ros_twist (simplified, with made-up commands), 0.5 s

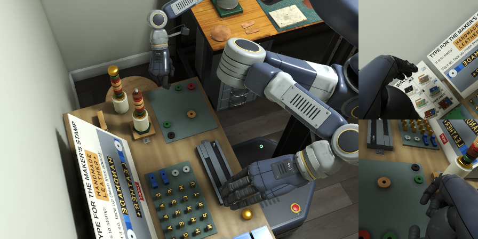R 393 -278 904, -23 15 -96, 53 85 1, 22, tips 16 20 107, 17 73 108, 6 43 74, -10 40 66, -22 39 59. L 420 319 1261, 25 -4 -97, -95 16 -26, 96, tips 15 12 123, 21 -106 124, 4 -106 125, -13 -107 122, -28 -104 102. Base. Camera 669 549 2022, -19 -50 -85, -94 35 0

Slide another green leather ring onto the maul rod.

right_twist: {linear: {x: -0.075, y: -0.027, z: -0.111}, angular: {x: 0.01, y: 0.00, z: 0.26}}
right_gripper: {position: 0.022}
right_thumb: {thumb_x: 0.000, thumb_y: 0.000, thumb_z: 0.000}
right_index: {index_x: 0.000, index_y: 0.000, index_z: 0.000}
right_middle: {middle_x: 0.000, middle_y: 0.000, middle_z: 0.000}
right_ring: {ring_x: 0.000, ring_y: 0.000, ring_z: 0.000}
right_little: {little_x: 0.000, little_y: 0.000, little_z: 0.000}
left_twist: {linear: {x: 0.000, y: 0.000, z: 0.000}, angular: {x: 0.00, y: 0.00, z: 0.00}}
left_gripper: {position: 0.096}
left_thumb: {thumb_x: 0.000, thumb_y: 0.000, thumb_z: 0.000}
left_index: {index_x: 0.000, index_y: 0.000, index_z: 0.000}
left_middle: {middle_x: 0.000, middle_y: 0.000, middle_z: 0.000}
left_ring: {ring_x: 0.000, ring_y: 0.000, ring_z: 0.000}
left_little: {little_x: 0.000, little_y: 0.000, little_z: 0.000}
cmd_vel: {linear: {x: 0.000, y: 0.000}, angular: {z: 0.000}}
